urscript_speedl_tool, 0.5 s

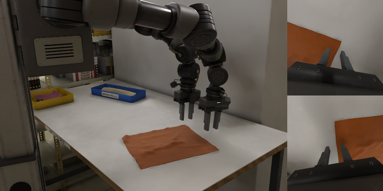R 247 447 1022, -8 100 0, -89 -7 -45, 34. L 171 462 1171, -6 100 -6, 89 7 45, 34. Base. Camera 514, -1 29 96, 100 4 0

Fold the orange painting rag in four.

speedl(in_tool([0.018, 0.075, -0.067, 0.07, 0.03, 0.04]), a=5) # right
rq_move(168) # right
speedl(in_tool([-0.013, -0.064, -0.077, -0.07, 0.02, 0.03]), a=5) # left
rq_move(169) # left
set_base([0.000, 0.000, 0.000])
